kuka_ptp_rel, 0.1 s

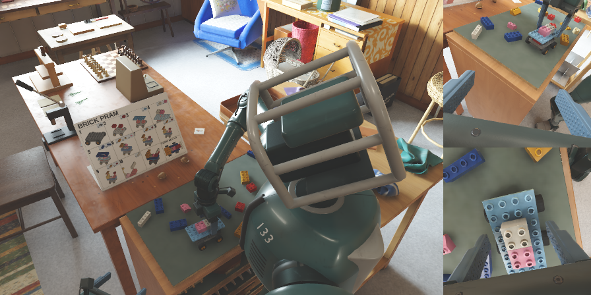R joints 68 75 -110 127 -122 62 28, 280 -302 86, 1 0 -100, -55 83 0, 76. L joints 57 19 -75 55 129 -69 84, 484 -21 149, -30 -84 -45, -94 34 0, 110. Torso joints 460. Base. Camera 169 450 1055, 6 -77 -64, -100 -7 -1

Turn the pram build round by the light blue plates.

R: PTP_REL {A1 -0.54, A2 -1.02, A3 -0.02, A4 -1.22, A5 -0.22, A6 -0.58, A7 0.15}
